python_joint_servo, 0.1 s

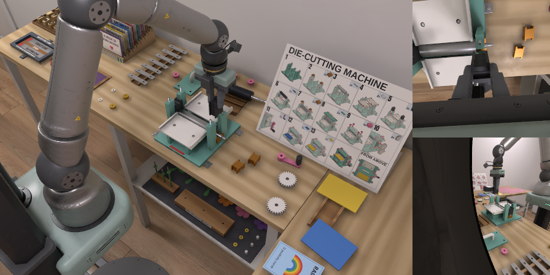R joints 15 19 5 112 -2 49 -10, 487 -90 194, 0 0 -100, 1 -100 0, 24. Torso joints 530. Camera -168 -634 981, 50 45 -74, 63 -78 -5
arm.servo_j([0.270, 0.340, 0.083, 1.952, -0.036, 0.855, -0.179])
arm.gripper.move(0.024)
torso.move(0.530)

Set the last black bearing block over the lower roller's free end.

arm.servo_j([0.267, 0.361, 0.080, 1.966, -0.036, 0.821, -0.170])
arm.gripper.move(0.014)
